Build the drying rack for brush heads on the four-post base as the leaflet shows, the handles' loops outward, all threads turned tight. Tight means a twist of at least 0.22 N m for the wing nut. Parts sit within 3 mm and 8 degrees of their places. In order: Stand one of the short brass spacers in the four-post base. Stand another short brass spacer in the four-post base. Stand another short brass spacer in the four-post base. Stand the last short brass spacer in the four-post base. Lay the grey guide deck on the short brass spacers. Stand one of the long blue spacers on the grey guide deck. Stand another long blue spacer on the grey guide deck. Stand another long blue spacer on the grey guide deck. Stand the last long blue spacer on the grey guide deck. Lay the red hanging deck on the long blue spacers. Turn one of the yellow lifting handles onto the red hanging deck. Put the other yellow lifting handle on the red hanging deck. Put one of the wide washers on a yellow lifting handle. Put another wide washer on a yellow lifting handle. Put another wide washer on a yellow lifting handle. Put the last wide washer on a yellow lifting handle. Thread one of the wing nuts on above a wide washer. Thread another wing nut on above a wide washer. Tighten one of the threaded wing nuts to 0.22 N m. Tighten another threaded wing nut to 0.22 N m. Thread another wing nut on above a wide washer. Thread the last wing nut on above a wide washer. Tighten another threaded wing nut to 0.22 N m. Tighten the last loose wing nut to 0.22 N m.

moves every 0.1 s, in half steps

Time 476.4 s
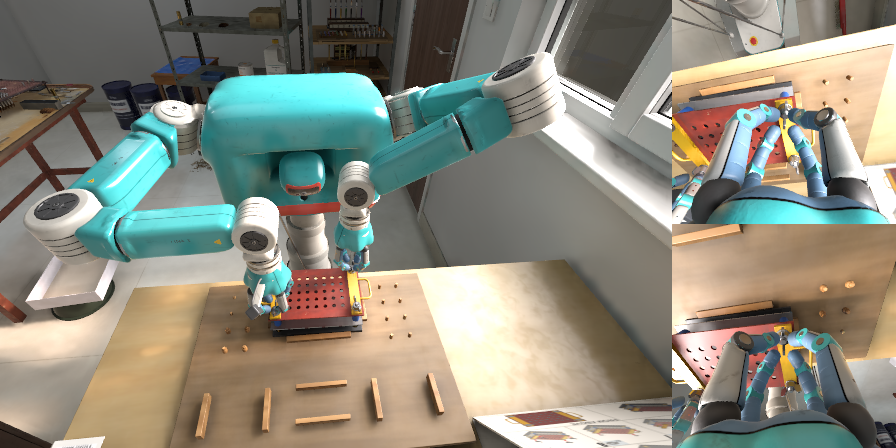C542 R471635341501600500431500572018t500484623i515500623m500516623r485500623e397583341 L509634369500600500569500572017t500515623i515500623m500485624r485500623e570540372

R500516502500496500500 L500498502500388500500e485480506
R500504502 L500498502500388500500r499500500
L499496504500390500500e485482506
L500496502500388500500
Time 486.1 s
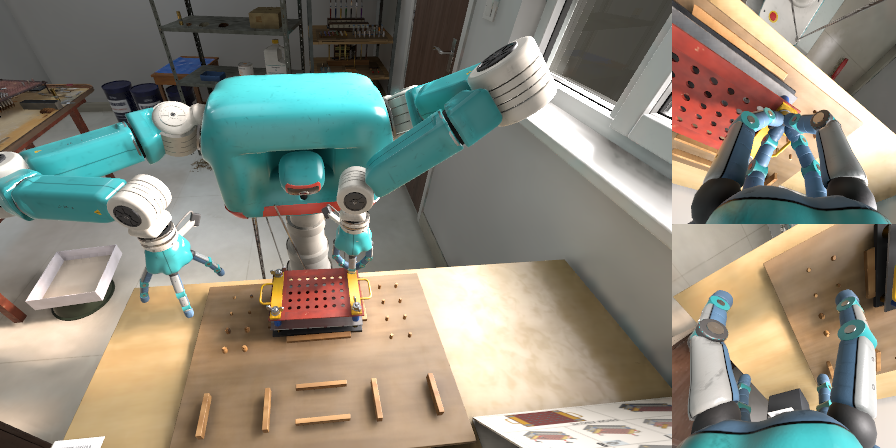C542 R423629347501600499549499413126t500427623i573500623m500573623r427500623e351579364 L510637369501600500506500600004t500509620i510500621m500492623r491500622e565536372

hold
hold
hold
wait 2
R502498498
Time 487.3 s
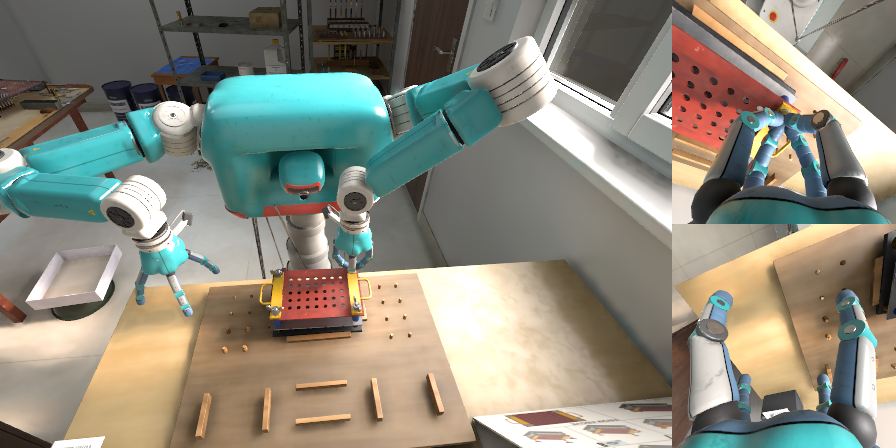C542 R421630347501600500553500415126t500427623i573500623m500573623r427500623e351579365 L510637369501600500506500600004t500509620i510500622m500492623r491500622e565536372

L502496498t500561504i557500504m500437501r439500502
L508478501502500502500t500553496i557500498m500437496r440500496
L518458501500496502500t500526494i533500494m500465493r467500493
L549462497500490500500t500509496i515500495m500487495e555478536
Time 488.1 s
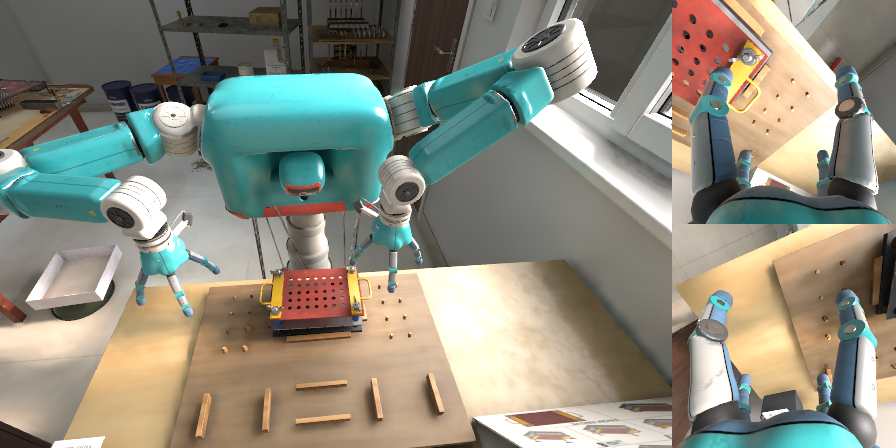C542 R421629347501600500553500415126t500427623i573500623m500573623r427500623e351579365 L531629366499600500494500600126t500573624i572500623m500427623r427500623e587533386

L596498490500480500500e572514559
L595500487500482498500e565518558
L591502489500482498500e557520555
L576502491500484500500e548524547
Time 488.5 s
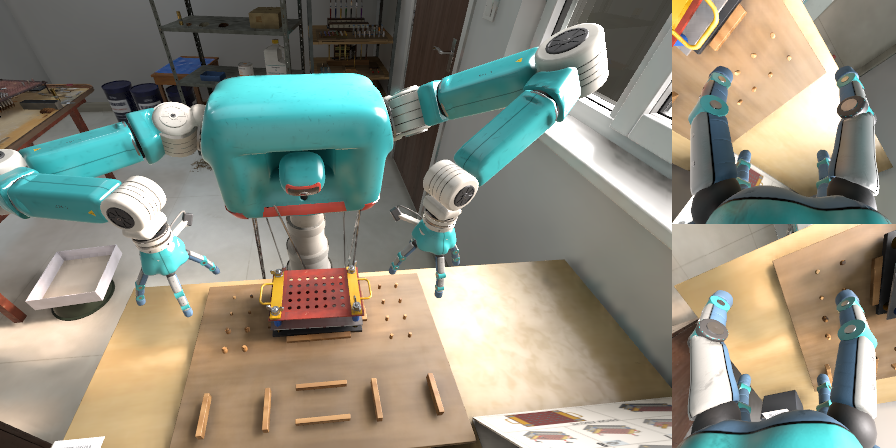C542 R421630347501600500553500415126t500427623i573500623m500573623r427500623e351579365 L551629363499600500479500598126t500573623i573500623m500427623r427500623e601537399

L557500494500488500500e539526536
L531498496e522518519
hold
hold
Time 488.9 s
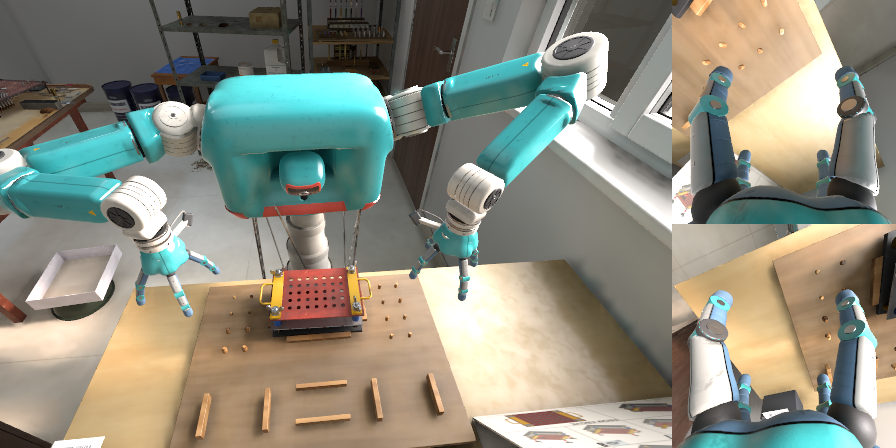C542 R421630347501600500553500415126t500427623i573500623m500573623r427500623e351579365 L559630362499600500474500597126t500573623i573500623m500427623r427500623e607540405

hold
L488498498500474500500t500496500i495500500m500505500r504500500
L477496493500446500500t500488500i488500500m500513500r512500500
L467496489500426500500i488500500
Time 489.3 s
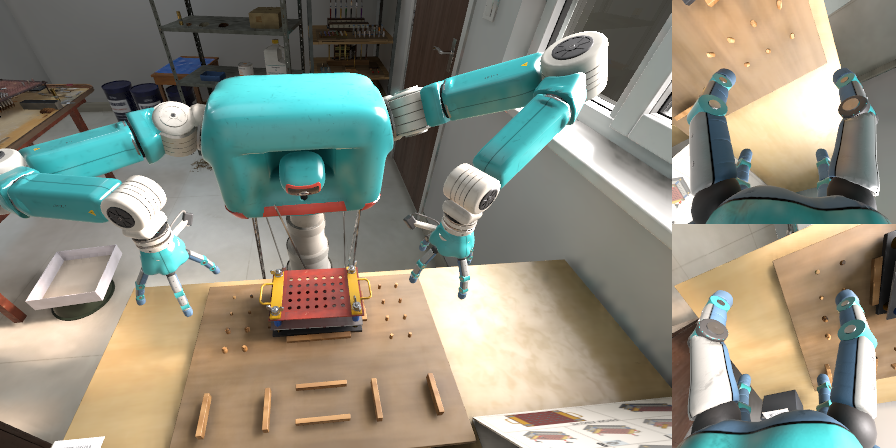C542 R421630347501600500553500415126t500427623i573500623m500573623r427500623e351579365 L557630361499600500456500590122t500568624i567500623m500433623r432500624e605540402

L464496487500414500500t500490500i489500500m500511500r510500500e467482465
L462494486500406500500t500493500i489500500m500511500r510500500e461478464
L460494486500404500500t500494500i488500500m500512500r510500500e460480466
L459496488500404500500t500495499i489500500m500512500r510500499e460484468
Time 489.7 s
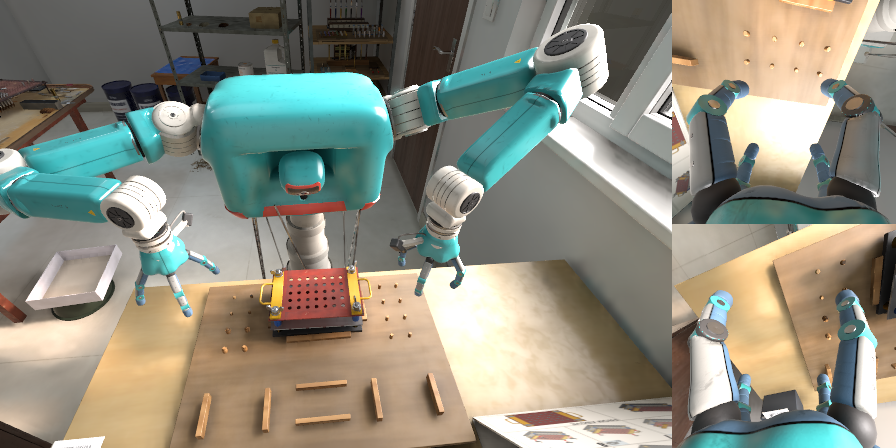C542 R421630347501600500553500415126t500427623i573500623m500573623r427500623e351579365 L548629358500600500409500542096t500556624i553500623m500447623r445500624e597536395

L460496486500406500500t500494499i489500500m500512500r510500499e458486468
L460496486500406500500t500493500i488500500m500512500r511500500e458480472
L460494486500404500500t500492500i488500500m500512500r512500500e453480473
L461494488500404500500t500491500i488500500m500512500r512500500e453480477
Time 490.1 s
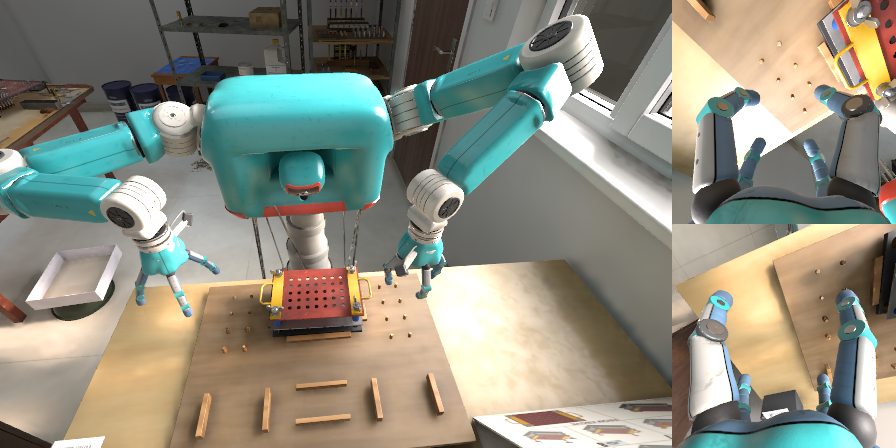C542 R421630347501600500553500415126t500427623i573500623m500573623r427500623e351579365 L540629355500600500404500472075t500549623i540500623m500460623r457500623e588532388

L462496486500406500500t500491500i488500500m500512500r512500500e451482477
L462496486500406500500t500490500i487500500m500512500r512500500e449480479
L460496486500404500500t500488500i487500500m500513500r512500500e446480482
L459496488500404500500t500488500i488500500m500511500r512500500e442480484
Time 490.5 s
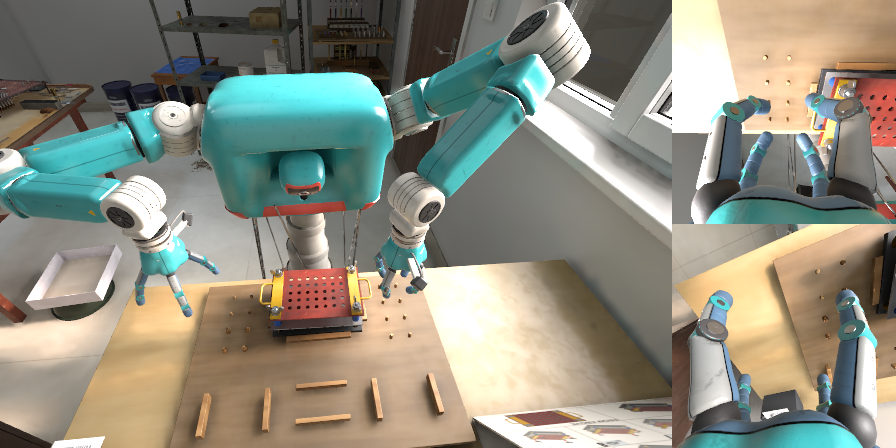C542 R421630347501600500553500415126t500427623i573500623m500573623r427500623e351579365 L531628352500600500445500416050t500537623i527500624m500474624r470500623e576528384

L459496488500406500500t500488500i494500500m500506500r511500500e439482485
L460496486500406500500t500488500i495500500m500504500r506500500e439482489
L462498486500404500500t500495500i497500499m500503499r502500499e437484491
L462498486500404500500t500493497i488500495m500512495r512500495
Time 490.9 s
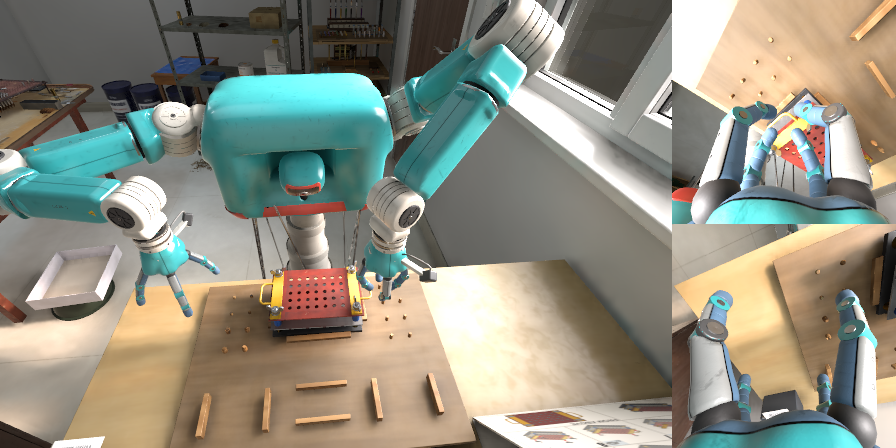C542 R421630347501600500553500415126t500427623i573500623m500573623r427500623e351579365 L523628349500600501513501401029t500523623i519500624m500481623r479500623e563524381

L460498486500406500500t500496500i499500500m500501500r502500500
L459500488500406500500t500494498i494500497m500506497r507500497
L461500488500408500500t500490496i489500494m500511494r511500494
L471506490500428500500t500501500i501500500m500499500r500500501
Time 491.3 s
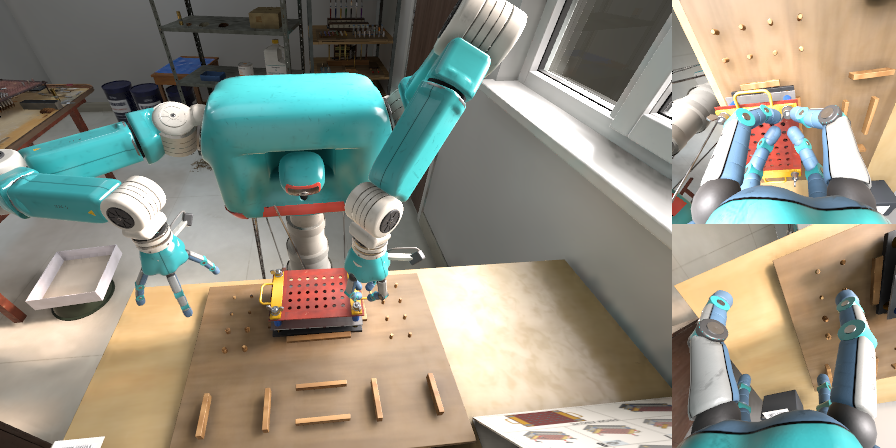C542 R421630347501600500553500415126t500427623i573500623m500573623r427500623e351579365 L514629346500600501574501433015t500517621i512500620m500488620r487500620e549522380

L481510493500450500500t500502502i507500503m500493503r494500503
L490506497500472500500
hold
hold
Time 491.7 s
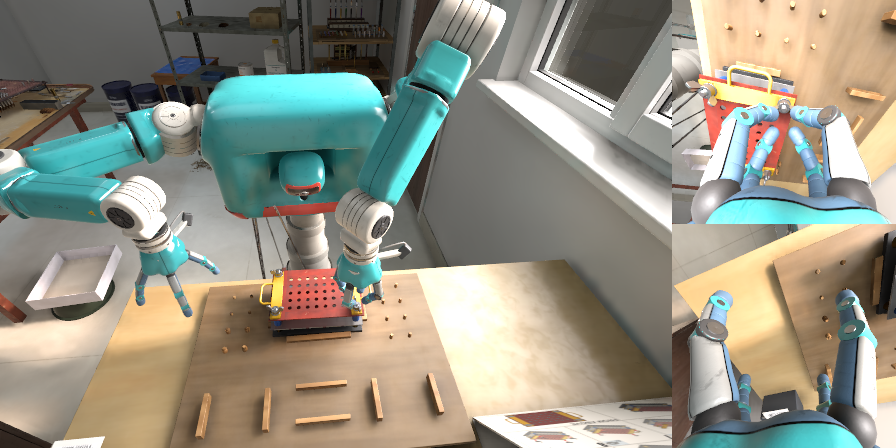C542 R421630347501600500553500415126t500427623i573500623m500573623r427500623e351579365 L511631344500600501588501453023t500519623i518500623m500482623r483500623e543522379

hold
L500498502
L500506502
L502518502498500500500
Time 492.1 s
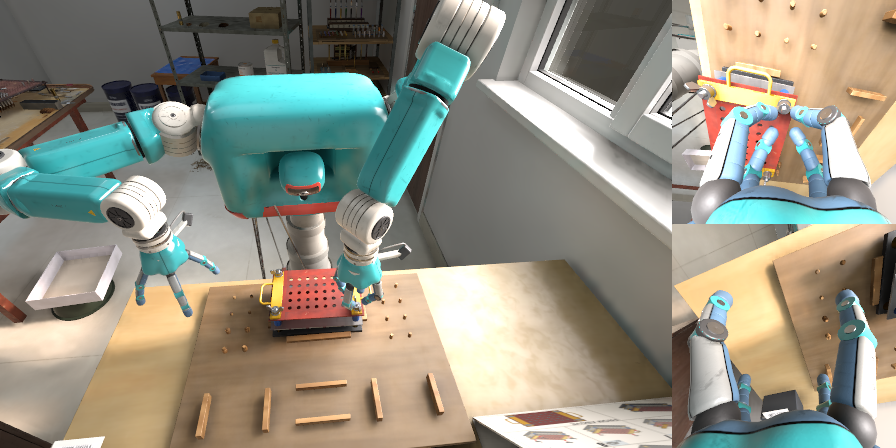C542 R421630347501600500553500415126t500427623i573500623m500573623r427500623e351579365 L511632344500600500588500453024t500519623i518500623m500482623r482500623e543522379

L502526502
L499528504
L500520502
hold
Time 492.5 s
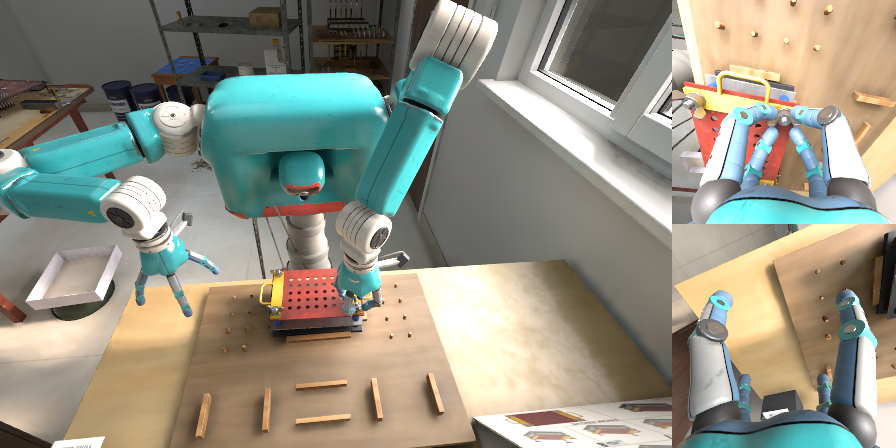C542 R421630347501600500553500415126t500427623i573500623m500573623r427500623e351579365 L512637345500600500588500453024t500519623i518500623m500482623r482500623e541525377

L500498502
hold
hold
Lt500495500i495500500m500504500r504500500
hold
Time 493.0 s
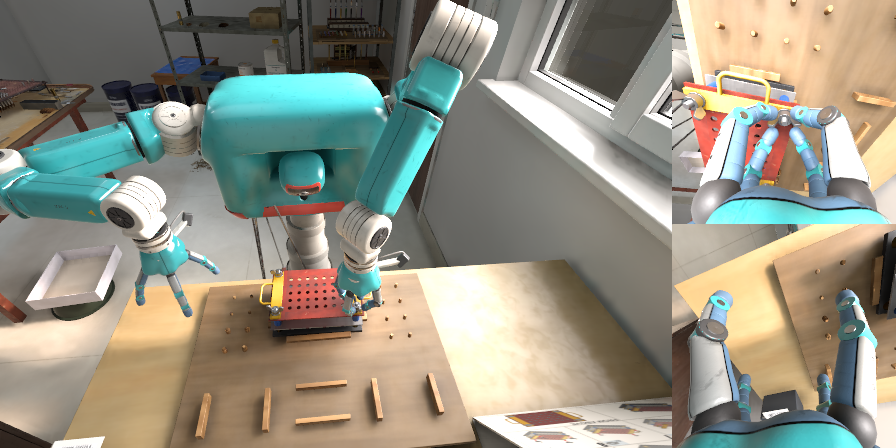C542 R421630347501600500553500415126t500427623i573500623m500573623r427500623e351579365 L512637345500600500588500453023t500518623i518500623m500482623r482500623e541525377

Lt500495500i495500500m500505500r504500500
Lt500495500i495500500m500505500r505500500
Lt500495500i495500500m500505500
Lt500499500i495500500m500505500r505500500
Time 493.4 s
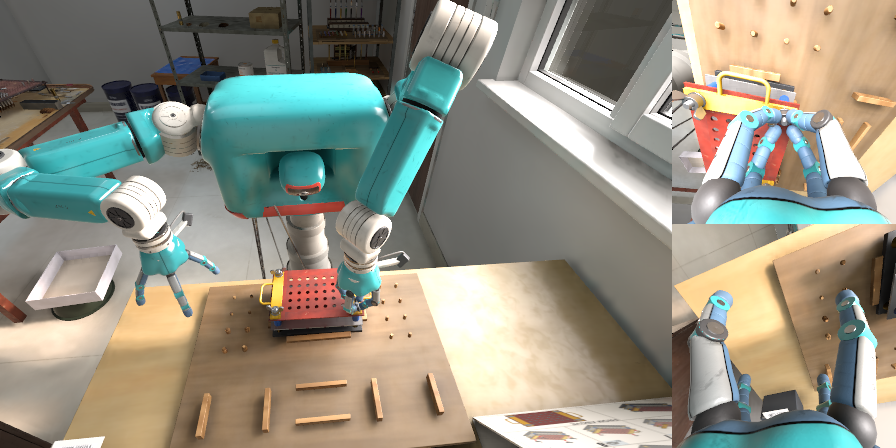C542 R421630347501600500553500415126t500427623i573500623m500573623r427500623e351579365 L512637345500600500588500453012t500512624i512500624m500487623r487500623e541525377

Lt500501500i499500500m500505500r505500500
Lm500505500r505500500
Lt500499500i498500499m500502500r501500500
Lt500492496i488500494m500508495r508500495
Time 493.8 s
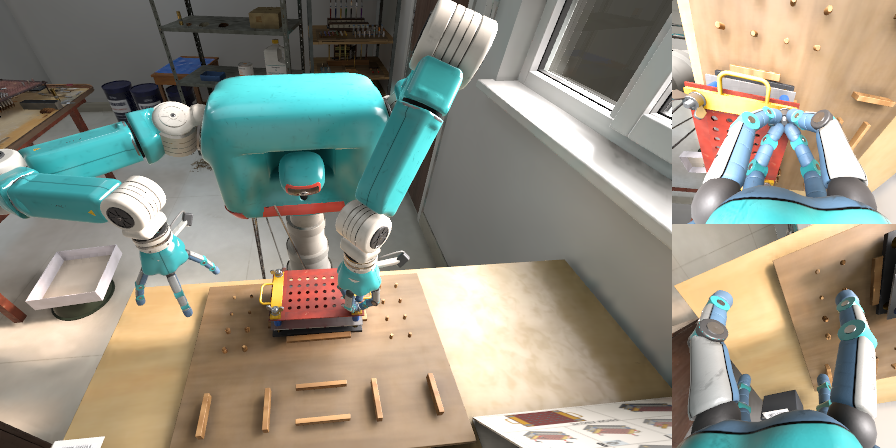C542 R421630347501600500553500415126t500427623i573500623m500573623r427500623e351579365 L511637345500600500588500453009t500513624i512500624m500491624r490500624e541525377

L500500502500510500500t500491496i487500494
L500500502500530500500t500491496i486500493m500510494r510500494
L500498500500538500500t500492496i487500493m500511494r511500494
L500500500500530500500t500491495i486500492m500512493r513500493
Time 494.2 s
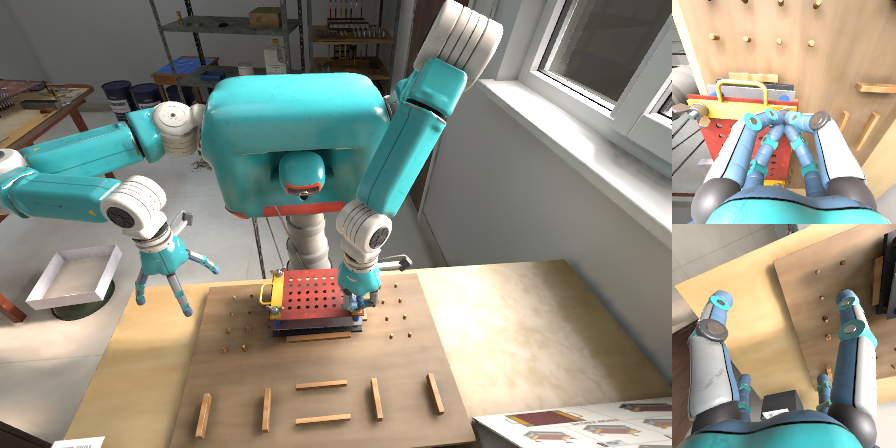C542 R421630347501600500553500415126t500427623i573500623m500573623r427500623e351579365 L512637345500600500579500439005t500510623i509500623m500492623r491500623e543526376

L500500500500520500500i485500491m500514492r514500492
L500500500500516500500t500490494i483500490m500515491r515500491
L500500500500514500500t500489494m500516490r516500490
Lt500488493i481500488m500517489r517500489
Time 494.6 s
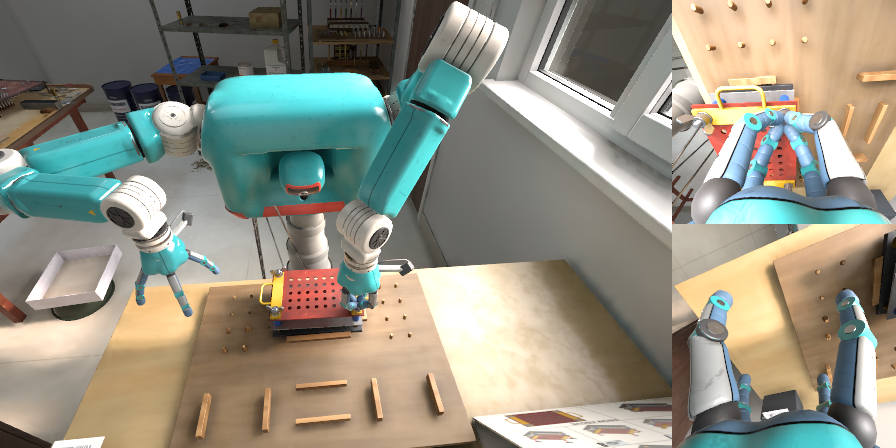C542 R421630347501600500553500415126t500427623i573500623m500573623r427500623e351579365 L512637345500600500573500431005t500510623i509500623m500492623r491500623e544526376

R500498500 L500500500500508500500t500487492i480500487m500519488r519500488
Lt500486492i479500486m500520487r520500487
Lt500485491i478500485m500521486r521500486
Li477500484m500522485r522500485
Lt500484490i475500483m500523484r523500484
L500500500500506498500t500483489i474500482m500524482r524500483
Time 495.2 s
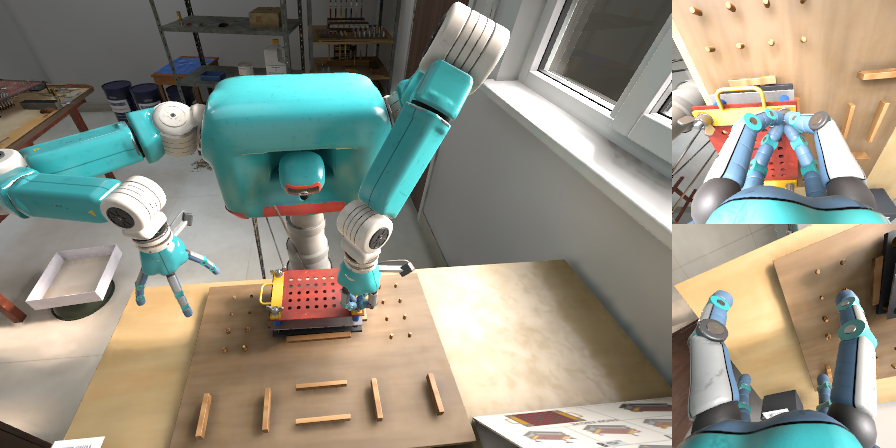C542 R421630347501600500553500415126t500427623i573500623m500573623r427500623e351579365 L512637345499600500572501430005t500510623i509500623m500492623r491500623e545527376

L500500500500510498500t500482488i473500480m500525481r525500481
L500500500498512500500m500526480r526500480
L500500500498510500500t500481487i471500478m500527479r527500479
L500500500500508500500t500480487i471500477m500528478r528500478
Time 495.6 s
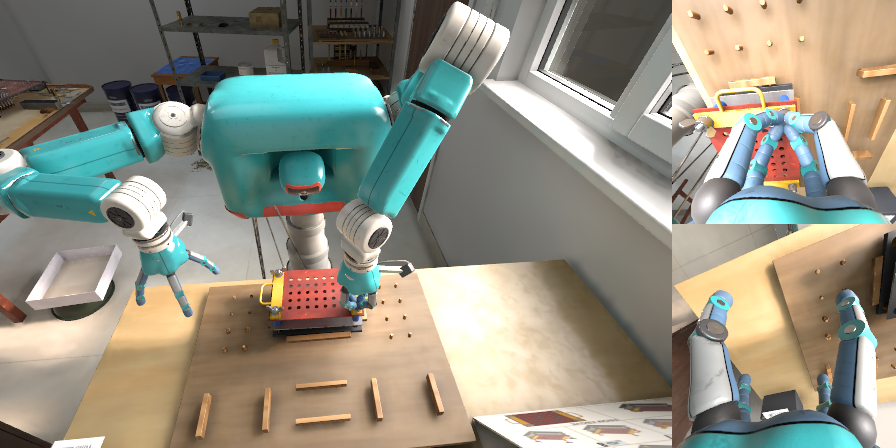C542 R421630347501600500553500415126t500427623i573500623m500573623r427500623e351579365 L512637345500600500569500428004t500510623i509500623m500492623r491500623e545526376

L500500500500508500500t500479486i470500476m500529477r529500477
L500500500500508500500t500479485i469500475m500530475r530500476
Lt500478484i468500473m500531474r531500474
hold
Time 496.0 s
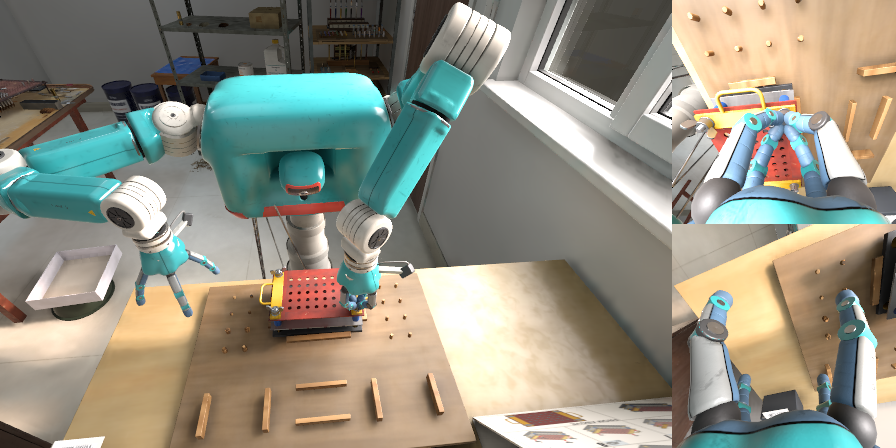C542 R421630347501600500553500415126t500427623i573500623m500573623r427500623e351579365 L512637345500600500568500427004t500510623i509500623m500492623r491500623e545527376

Lt500477483i466500471m500532472r532500472
Lt500476482i466500470m500533470r533500471
L500500500500506500500
L500500500500510500500
L500500500498512498500
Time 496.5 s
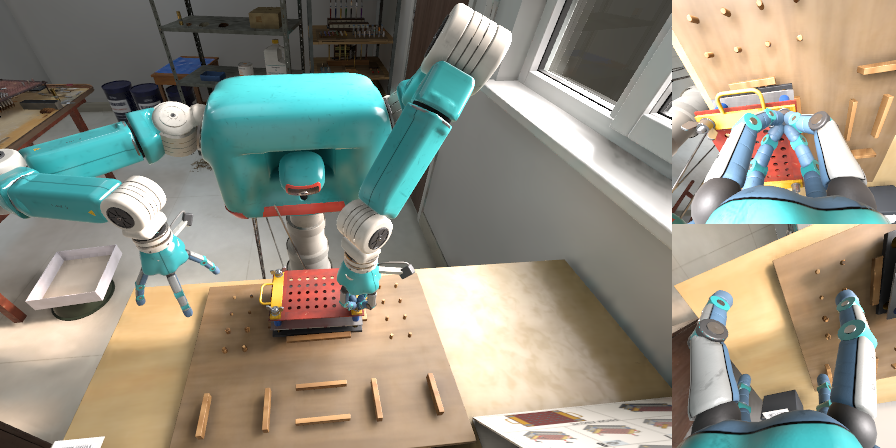C542 R421630347501600500553500415126t500427623i573500623m500573623r427500623e351579365 L512637345500600500566500425004t500509623i509500623m500492623r491500623e546527376

L500500500498510498500
L500500500500510500500
hold
hold
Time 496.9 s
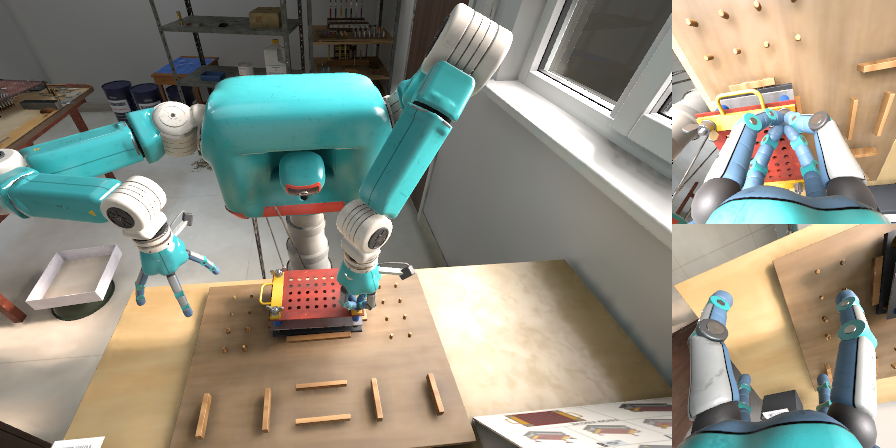C542 R421630347501600500553500415126t500427623i573500623m500573623r427500623e351579365 L512637345500600500565500424004t500510623i509500623m500492623r491500623e546527376

hold
L500500500500510500500
L500500500500514500500
hold
L498500500498512498500
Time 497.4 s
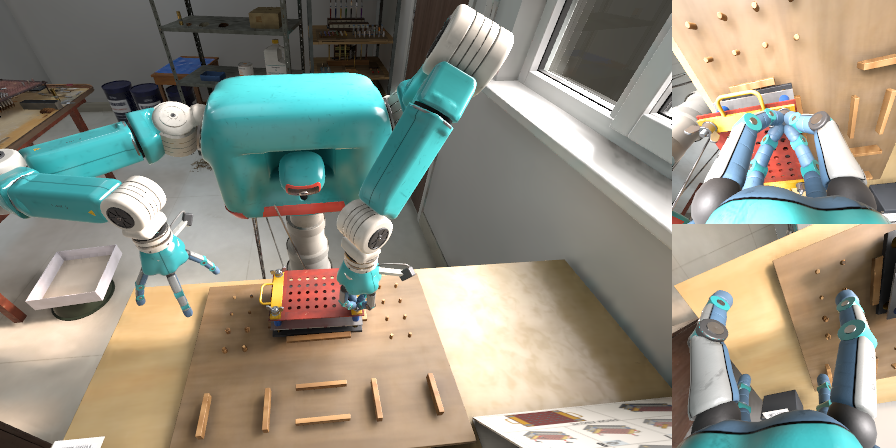C542 R421630347501600500553500415126t500427623i573500623m500573623r427500623e351579365 L512637345499600500563501422004t500510623i509500623m500492623r491500623e546527375

hold
hold
L500500500500512500500
hold
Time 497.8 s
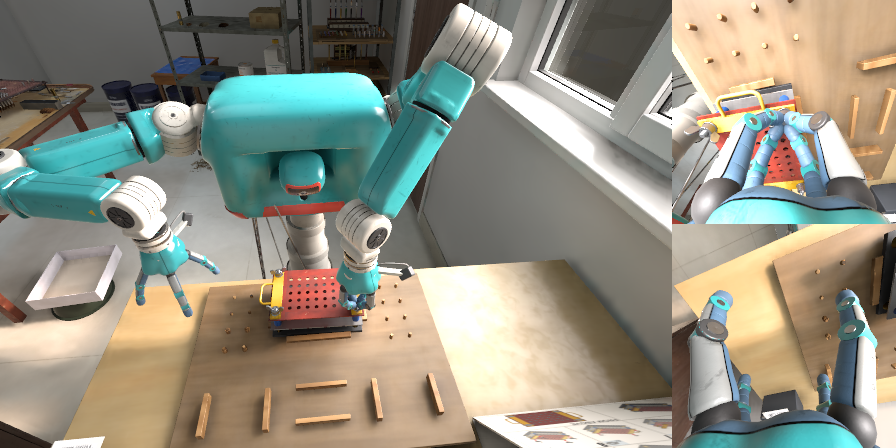C542 R421630347501600500553500415126t500427623i573500623m500573623r427500623e351579365 L512637345500600500562500422004t500510623i509500623m500492623r491500623e546527376

hold
Lt500477483i466500471m500533472r533500472
Lt500494497i483500489m500516490r516500490
Lt500530507i525500506m500474506r473500506
Lt500558502i556500503m500441502r441500502
Lt500563500i566500499m500437501r437500501
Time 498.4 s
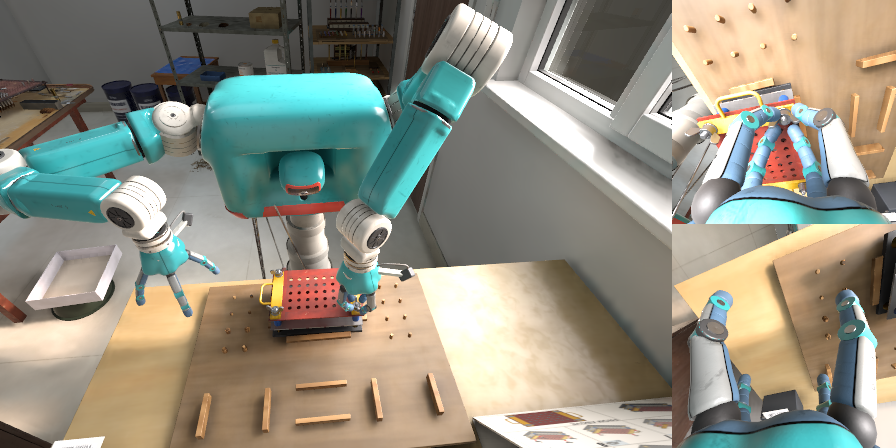C542 R421630347501600500553500415126t500427623i573500623m500573623r427500623e351579365 L512637345500600500560500420045t500533629i525500628m500475628r474500628e546527375

Lt500540494m500449494r452500495
Lt500517495i523500493m500477494r478500494
Lt500504498i507500497r492500497
Lt500500499
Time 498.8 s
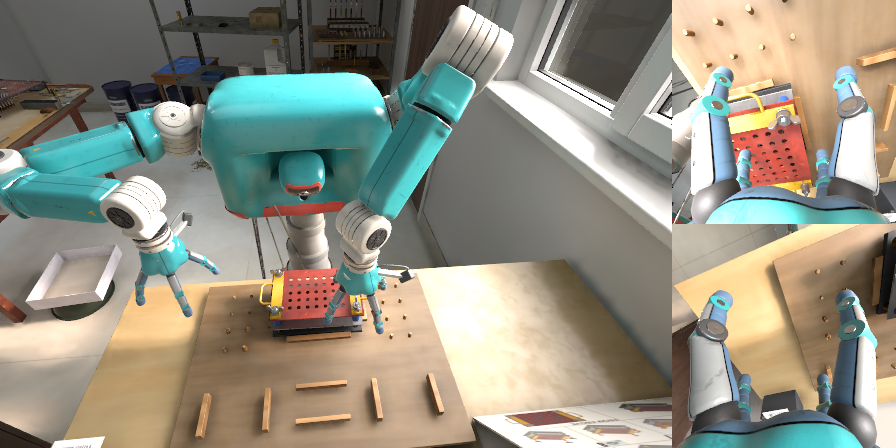C542 R421630347501600500553500415126t500427623i573500623m500573623r427500623e351579365 L512637345500600500558500419126t500573623i572500623m500427623r428500624e546527375

L500496502
L500492502
L507474505
L519458509
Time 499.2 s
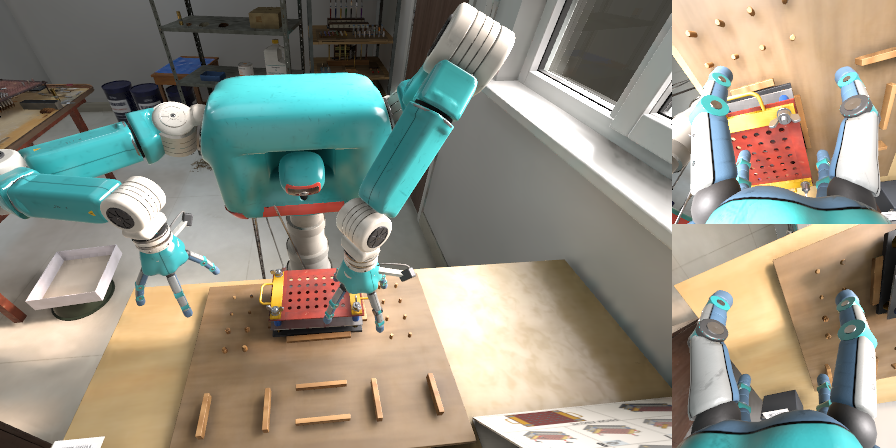C542 R421630347501600500553500415126t500427623i573500623m500573623r427500623e351579365 L512635345500600500558500419126t500572623i573500623m500427623r427500624e547526376

L548462519
L577474529e583480530
L592484535e611498530
L596492538e621512533
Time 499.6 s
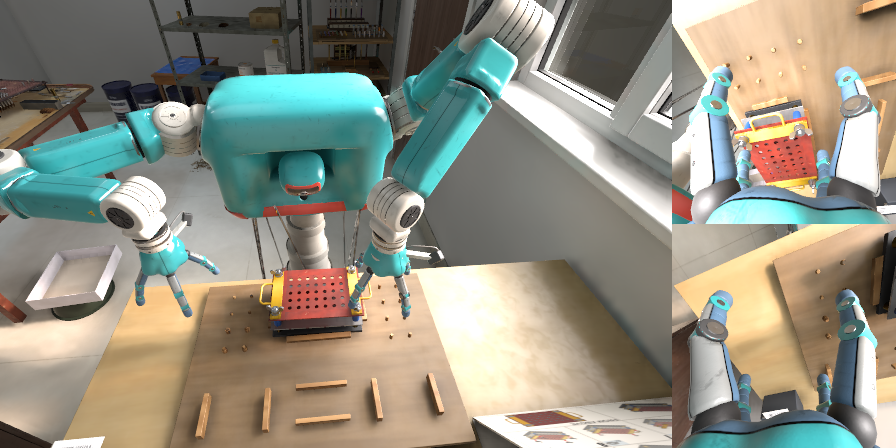C542 R421630347501600500553500415126t500427623i573500623m500573623r427500623e351579365 L527629350500600500558500419126t500572623i573500623m500427623r427500624e564522383

L594496538e624522540
L592498535500500500500e622534548
L592500535e619544557
L590502535e612550564
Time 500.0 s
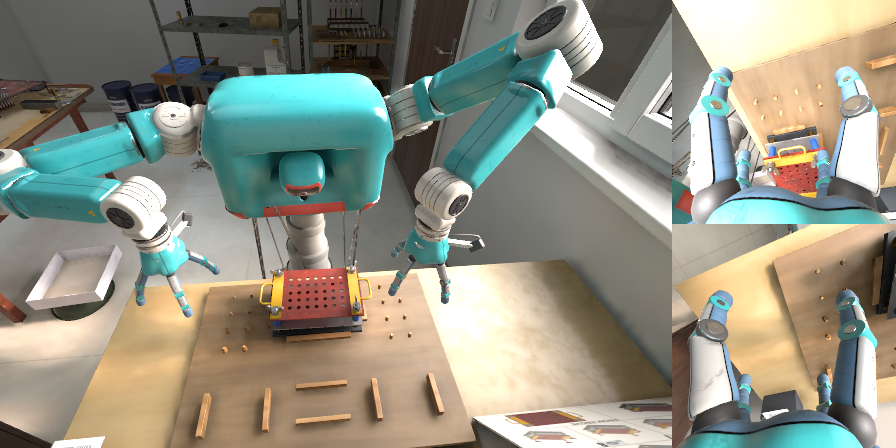C542 R421630347501600500553500415126t500427623i573500623m500573623r427500623e351579365 L547629358499600500558500418126t500572623i573500623m500427623r427500624e590529393

L574500531e588546561
L555500522e560536549
L529500512
hold
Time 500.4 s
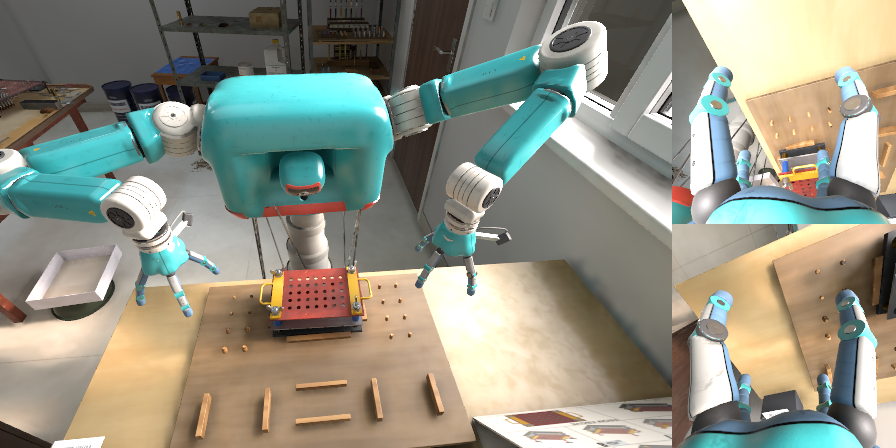C542 R422630347501600500553500415126t500427623i573500623m500573623r427500623e351579365 L559630362499600500558500418126t500572623i573500623m500427623r427500624e604537404

hold
hold
hold
hold
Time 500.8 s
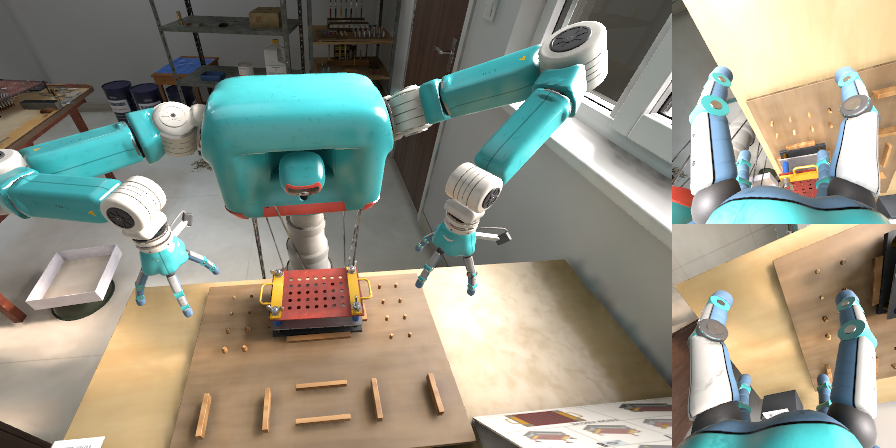C542 R421630347501600500553500415126t500427623i573500623m500573623r427500623e351579365 L559630362500600500558500418126t500572623i573500623m500427623r427500624e604537404

hold
hold
hold
hold
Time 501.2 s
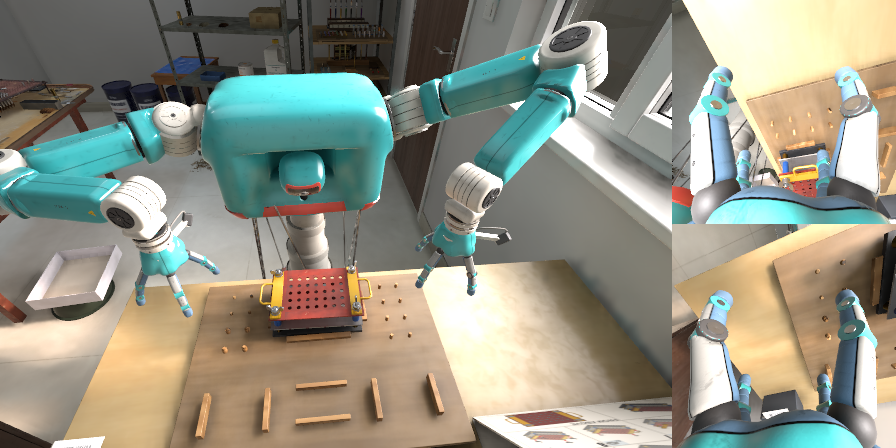C542 R421630347501600500553500415126t500427623i573500623m500573623r427500623e351579365 L559630362500600500558500418126t500572623i573500623m500427623r427500624e604537404

hold
hold
hold
hold
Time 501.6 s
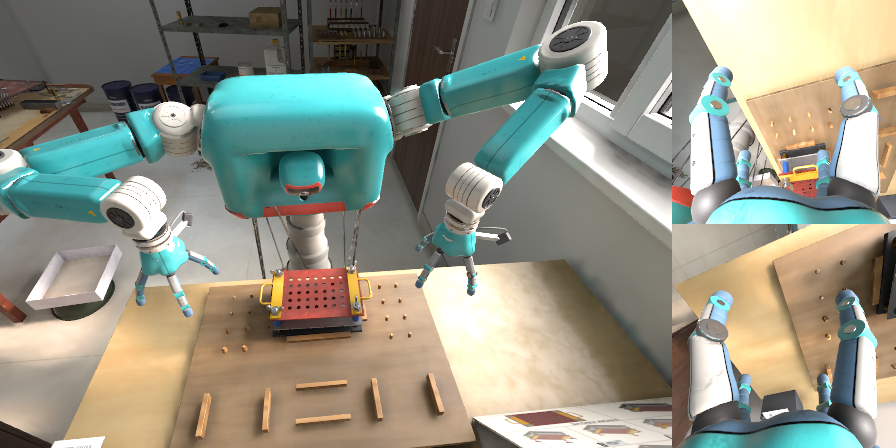C542 R421630347501600500553500415126t500427623i573500623m500573623r427500623e351579365 L559630362500600500558500418126t500572623i573500623m500427623r427500624e604537404

done
